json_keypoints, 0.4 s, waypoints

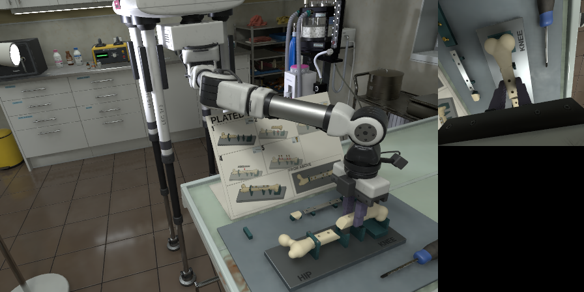R 908 69 92, 1 0 -100, 100 -7 1, 21. Base. Camera 1256 -398 552, -82 35 -45, 43 90 -7
{"arm": {"points": [907.2, 69.8, 212.3, 887.6, 70.8, 92.2, 928.4, 68.0, 92.5]}, "base": [0.0, 0.0, 0.000]}

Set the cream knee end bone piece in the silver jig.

{"arm": {"points": [906.6, 68.9, 204.2, 897.3, 69.3, 84.1, 917.4, 67.7, 84.2]}}
